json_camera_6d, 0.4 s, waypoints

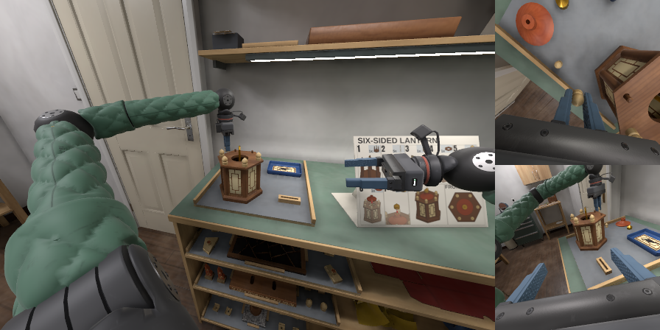R 269 18 430, -86 5 50, 45 -38 81, 110. L -94 -80 766, 0 90 44, 29 42 -86, 19. Base. Camera 420, 0 -90 -43
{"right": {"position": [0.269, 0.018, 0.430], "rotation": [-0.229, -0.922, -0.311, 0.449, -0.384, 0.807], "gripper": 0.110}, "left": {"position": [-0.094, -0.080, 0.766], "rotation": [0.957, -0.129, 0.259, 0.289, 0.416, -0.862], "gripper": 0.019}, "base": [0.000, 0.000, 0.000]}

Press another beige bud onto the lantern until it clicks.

{"right": {"position": [0.269, 0.018, 0.429], "rotation": [-0.230, -0.922, -0.312, 0.449, -0.385, 0.806], "gripper": 0.110}, "left": {"position": [-0.059, -0.107, 0.699], "rotation": [0.957, -0.130, 0.258, 0.289, 0.415, -0.863], "gripper": 0.000}, "base": [0.000, 0.000, 0.000]}
